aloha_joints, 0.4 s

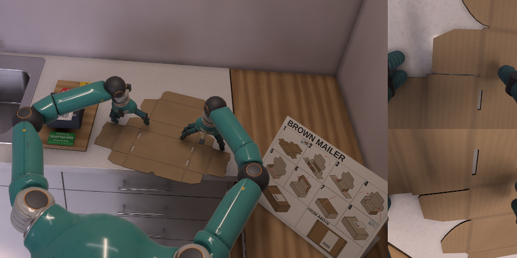R joints 121 43 -80 63 96 -76 -49, 683 -69 935, 24 16 -96, -11 98 14, 126, tips 0 -77 145, 12 74 147, -12 74 147. L joints 108 64 -67 84 -97 78 -37, 668 206 939, 37 -9 -92, 10 -99 14, 100, tips 0 59 146, 12 -58 146, -12 -58 147. Torso joints 384. Base. Camera -598 -361 2246, 70 18 -69, 33 -94 9
[1.893, 1.120, -1.165, 1.467, -1.693, 1.354, -0.649, 0.79, 0.000, 0.059, 0.146, 0.012, -0.058, 0.146, -0.012, -0.058, 0.147, 2.104, 0.758, -1.388, 1.092, 1.677, -1.333, -0.857, 1.00, 0.000, -0.077, 0.145, 0.012, 0.074, 0.147, -0.012, 0.074, 0.147, 0.384, 0.000, 0.000, 0.000]

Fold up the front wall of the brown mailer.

[1.859, 1.245, -1.149, 1.778, -1.720, 1.395, -0.317, 0.79, 0.000, 0.059, 0.146, 0.012, -0.058, 0.146, -0.012, -0.057, 0.147, 2.078, 0.826, -1.357, 1.237, 1.696, -1.332, -0.900, 0.93, 0.000, -0.070, 0.148, 0.012, 0.074, 0.147, -0.012, 0.074, 0.147, 0.384, 0.000, 0.000, 0.000]
